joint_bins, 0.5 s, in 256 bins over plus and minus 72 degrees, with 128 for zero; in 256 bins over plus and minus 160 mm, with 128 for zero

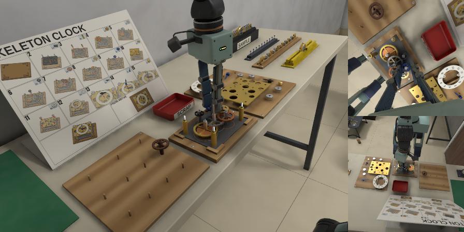R joints 16 31 15 115 -14 36 -63, 468 -30 59, 0 -1 -100, 95 -32 0, 27. Torso joints 343. Base. Camera 130 451 396, 60 -60 -53, -75 -65 -11

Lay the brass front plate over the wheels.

129 127 129 128 129 129 127 78 128 128 128 128
